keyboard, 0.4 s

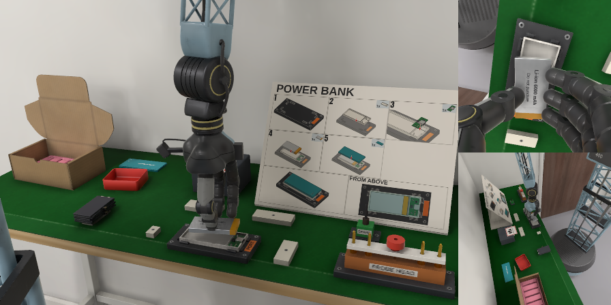R -55 466 851, 0 100 0, 20 0 98, 24, tips 0 -25 175, 30 22 178, 0 22 178, -30 22 178. Camera 540, -2 37 93, 100 5 0

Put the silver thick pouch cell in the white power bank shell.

> a11 f12 w4 e8 x15
